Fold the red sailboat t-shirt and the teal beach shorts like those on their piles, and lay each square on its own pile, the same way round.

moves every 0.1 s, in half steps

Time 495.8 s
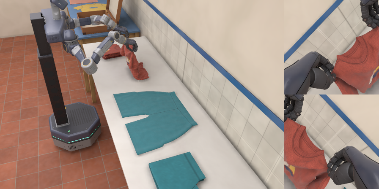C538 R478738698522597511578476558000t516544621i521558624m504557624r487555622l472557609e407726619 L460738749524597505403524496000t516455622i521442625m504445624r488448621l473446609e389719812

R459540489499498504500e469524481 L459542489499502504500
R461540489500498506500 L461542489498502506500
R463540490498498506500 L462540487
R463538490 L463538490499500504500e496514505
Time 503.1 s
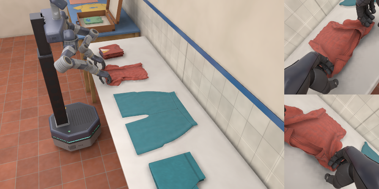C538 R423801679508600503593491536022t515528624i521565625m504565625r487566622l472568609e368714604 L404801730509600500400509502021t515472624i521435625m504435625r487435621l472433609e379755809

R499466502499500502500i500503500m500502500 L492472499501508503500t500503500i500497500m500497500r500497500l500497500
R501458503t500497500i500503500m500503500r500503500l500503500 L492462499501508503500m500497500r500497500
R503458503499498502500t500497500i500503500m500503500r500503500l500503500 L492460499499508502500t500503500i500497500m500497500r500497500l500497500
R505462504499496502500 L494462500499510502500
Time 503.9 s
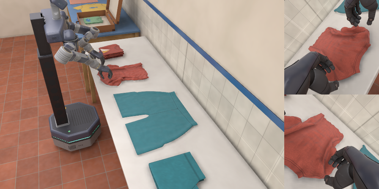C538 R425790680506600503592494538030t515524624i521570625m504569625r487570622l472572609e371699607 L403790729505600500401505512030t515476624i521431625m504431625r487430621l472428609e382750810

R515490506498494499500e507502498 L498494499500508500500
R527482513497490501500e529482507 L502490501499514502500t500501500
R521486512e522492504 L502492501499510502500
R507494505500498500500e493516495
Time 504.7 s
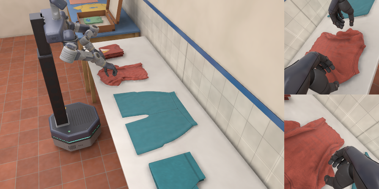C538 R435785684504600502588495547030t515524624i521570625m504570625r487570622l472572609e379698608 L404788728504600499404504526032t515477624i521430625m504430625r487429621l472427609e381747814

Re500522494 L504498501500504500500
R500498500e489528489 L498498499i500499500m500499500r500499500
R518492509500494500500e521506506 L504494495500508500500
R543490521499488502500e558476522 L516490493499516502500
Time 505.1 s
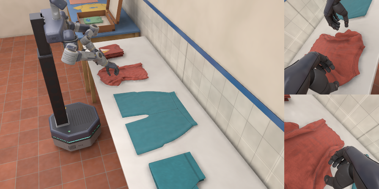C538 R439784686504600502587496550030t515524624i521570625m504570625r487570622l472572609e380701608 L406787727504600499405504531033t515477624i521429625m504429625r487428621l472427609e381746814

R539492521e546486515 L517494496499514502500
R515496510e509518499 L506498500500506500500
R499496502501500498500e489538489 Lt500501500l500499500
R508494507501492498500e510514502 L502494494500506500500
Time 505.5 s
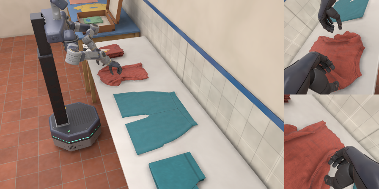C538 R443784688503600502585496553030t515524624i521570625m504570625r487570622l472572609e385702609 L408786727503600499407503536033t514477624i521429625m504429625r487428621l472426609e382744816

R530494518498484499500e539488515 L520494488502516501500t500502500i500499500m500499500r500499500
R544494525497476501500e554470527 L533494487501522503500
R545492528499472502500e551474530 L535494488499524502500m500499500r500499500l501499500
R544490525498472499500e540498520 L533494487499524502500
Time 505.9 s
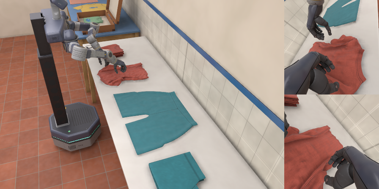C538 R452783692502600502576498565030t515524624i521570625m504570625r487570622l472572609e395698614 L414785724501600500413501549035t514479624i521428625m504428625r487427622l472426609e383740816

R539490526499472497500e534528511 L530494484500524500500t501501500i500499500m500499500r500499500l500499500
R537490527500472500500e535546509 L528494483500524500500
R535492526500470500500e533548509 L527496485500524500500
R535494526498470499500 L525500486499522502500
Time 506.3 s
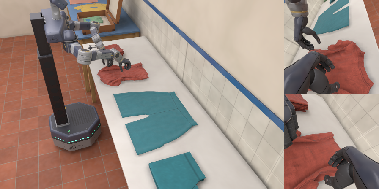C538 R460781698501600502560498580030t515524624i521570625m504570625r487570622l472572609e402706616 L421785720500600500423500564037t515479624i521427625m504427625r487426622l472425609e385737815

R534494528498472499500 L522502487500522500500l500499500
R530494527500472500500 L520504486500522500500
R527494525500474500500 L518508486500522500500
R525496525498474499500 L516510487500522500500
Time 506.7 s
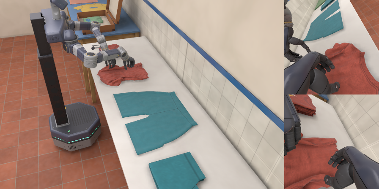C538 R469780704500600501539499592030t515524624i521570625m504570625r487570622l472572609e410715620 L426786717500600501437499578037t515479624i521427625m504427625r487426622l472424609e386736812

R522496526498476499500 L516512487498520499500t500501500i500499500m500499500r500499500
R518496524500478500500e533514530 L518512488498518499500
R517496522500478500500 L515512489501518498500e508500484
R516496519498480499500 L513512490501516498500e508498484
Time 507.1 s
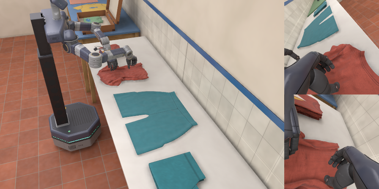C538 R474780709500600501523499597030t515524624i521570625m504570625r487570622l472572609e417718627 L431789714500600500449500586039t515480624i521426625m504426625r487426622l472424609e388737809

R514498518498480499500 L513512490500516500500l500499500
R512500518500482500500 L511514489500514500500
R509498516500486500500 L510510491498512499500
R504498512500490500500 L505506493498508499500
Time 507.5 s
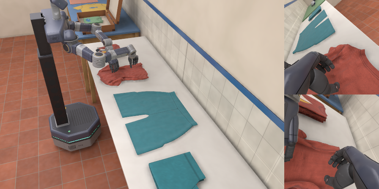C538 R476780713500600500510500599030t515524624i521570625m504570625r487570622l472572609e422721632 L433792711500600500458500591039t515480624i521426625m504426625r487426622l472423609e389738806

L499502497500504500500
R497498501
hold
hold
R497498503 L497498503
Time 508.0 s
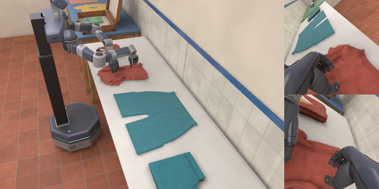C538 R477780713500600500509500600030t515524624i521570625m504570625r487570622l472572609e422721633 L433792711500600500459500591039t515480624i521426625m504426625r487426622l472423609e389739805

R496498505 L496498505 B501498500
R493498508 L493498508 B501497499
R492498510 L492500510 B502496499
R489498511 L489500511 B502494499
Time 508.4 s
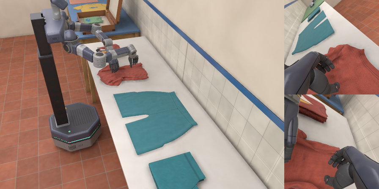C538 R477780713500600500510500600030t515524624i521570625m504570625r487570622l472572609e423721632 L433792711500600500459500591039t515480624i521426625m504426625r487426622l472423609e390739805

R485498516 L486500514 B503493499
R485500518 L485500516500498500500 B503492498
R484498520500498500500 L484498520 B503491498
R483498523 L483498521e490496522 B504489498
